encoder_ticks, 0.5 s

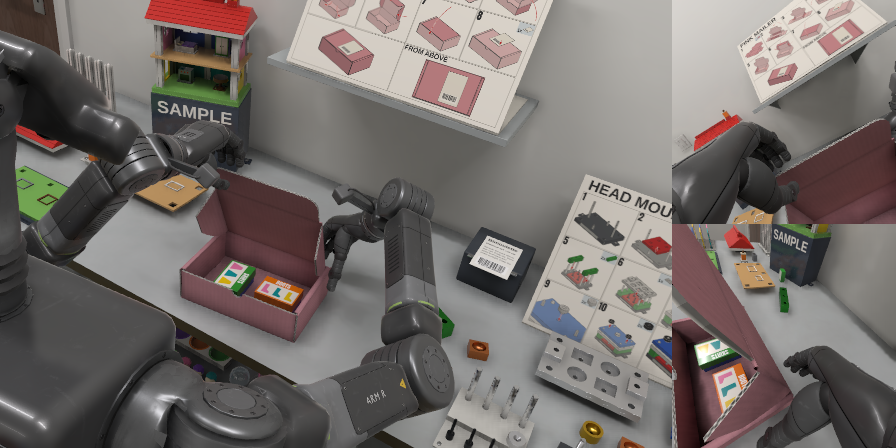R joints 69 21 -42 63 76 -83 -6, 599 -102 76, -36 22 -90, 74 66 -14, 96, tips 15 -10 124, 21 103 125, 4 103 126, -13 104 121, -28 102 104. L joints 55 13 -36 125 1 -96 43, 537 60 252, 56 -13 -82, -83 -2 -56, 28, tips 15 -25 124, 21 -68 125, 4 -67 125, -13 -66 122, -28 -69 109. Torso joints 223. Base. Camera -232 -383 793, 78 25 -58, 39 -91 13
2829,2290,1571,2761,2915,1108,1982,96,15,-10,124,21,103,125,4,103,126,-13,104,121,-28,102,104,2673,2194,1633,3475,2054,951,2542,28,15,-25,124,21,-68,125,4,-67,125,-13,-66,122,-28,-69,109,223,0,0,2048

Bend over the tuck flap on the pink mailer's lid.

2829,2289,1571,2760,2915,1108,1982,96,15,-9,124,21,103,125,4,103,125,-12,104,121,-28,102,104,2665,2196,1631,3472,2050,963,2543,15,15,-31,124,21,-61,125,4,-58,125,-13,-55,122,-28,-60,109,223,0,0,2048
